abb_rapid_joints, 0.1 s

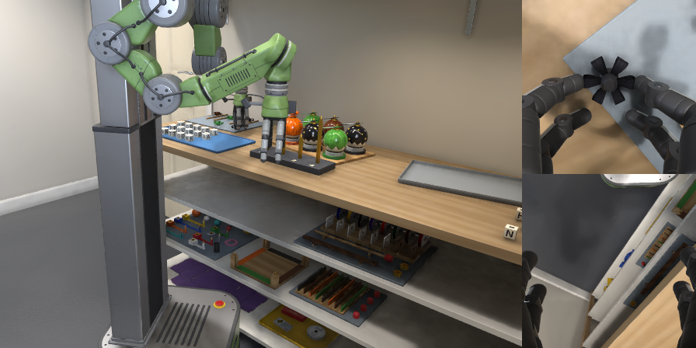R joints -6 -55 87 85 105 165 21, 349 -168 160, 0 0 -100, 0 100 0, 126, tips 18 -74 147, 18 74 147, -18 74 147, -18 -74 147. L joints 85 8 42 48 138 121 -15, 124 681 27, 0 0 -100, -37 93 0, 44, tips 18 29 147, 18 -30 147, -18 -25 146, -18 25 146. Torso joints 752. Base. Camera 435 -1280 478, -10 94 -33, 99 12 4
T_ROB_R: MoveAbsJ [-5.9,-54.6,87.4,85.4,104.8,164.9,20.7], vmax, fine, tool0;
T_ROB_R: g_MoveTo 126.1;
T_ROB_R: Set_thumb [18.4,-73.8,146.7];
T_ROB_R: Set_index [18.4,73.7,146.7];
T_ROB_R: Set_middle [-18.4,73.7,146.7];
T_ROB_R: Set_ring [-18.4,-73.6,146.7];
T_ROB_L: MoveAbsJ [84.8,8.5,42.0,47.6,138.2,121.3,-14.8], vmax, fine, tool0;
T_ROB_L: g_MoveTo 43.5;
T_ROB_L: Set_thumb [18.4,29.3,147.1];
T_ROB_L: Set_index [18.4,-30.2,146.8];
T_ROB_L: Set_middle [-18.4,-25.2,146.1];
T_ROB_L: Set_ring [-18.4,25.1,146.0];
Set_torso [751.8];
Set_base [0.0,0.0,0.0];

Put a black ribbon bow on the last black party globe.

T_ROB_L: MoveAbsJ [84.8,8.4,42.2,47.6,138.1,121.5,-14.9], vmax, fine, tool0;
T_ROB_L: g_MoveTo 26.9;
T_ROB_L: Set_thumb [18.4,21.7,145.1];
T_ROB_L: Set_index [18.4,-19.6,145.3];
T_ROB_L: Set_middle [-18.4,-20.5,145.1];
T_ROB_L: Set_ring [-18.4,20.5,145.0];
